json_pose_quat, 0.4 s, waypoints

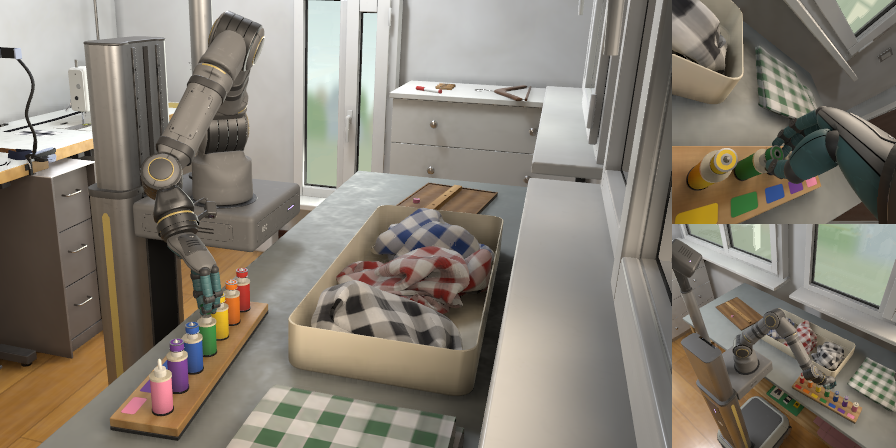R 245 -445 106, 5 -3 -100, 79 -61 6, 13, tips 13 25 104, 20 52 105, 5 50 105. Base. Camera 724 -1328 580, -27 91 -32, 95 30 2
{"arm": {"position": [0.245, -0.445, 0.106], "rotation": [0.024, 0.898, 0.439, 0.014], "gripper": 0.013, "thumb": [0.013, 0.025, 0.104], "index": [0.020, 0.052, 0.105], "middle": [0.005, 0.050, 0.105]}, "base": [0.000, 0.000, 0.000]}

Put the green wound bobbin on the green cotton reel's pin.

{"arm": {"position": [0.245, -0.445, 0.100], "gripper": 0.000, "thumb": [0.013, 0.032, 0.103], "index": [0.019, 0.048, 0.104], "middle": [0.005, 0.047, 0.104]}}
